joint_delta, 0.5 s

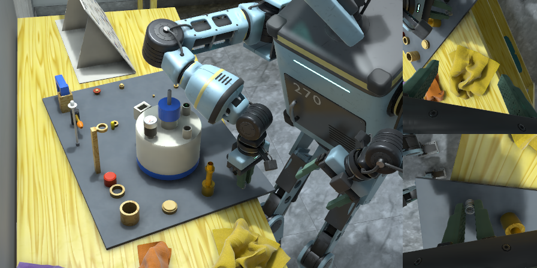R joints 117 19 -109 123 -97 74 12, 336 -45 882, 1 -1 -100, 100 4 1, 15. L joints 110 70 -77 143 97 -65 91, 343 166 1032, 16 -50 -85, -25 81 -52, 90. Torso joints 436. Base. Camera 1127 541 1911, -54 -52 -67, -73 68 6

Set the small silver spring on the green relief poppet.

R604663560596628555534495 B500500500
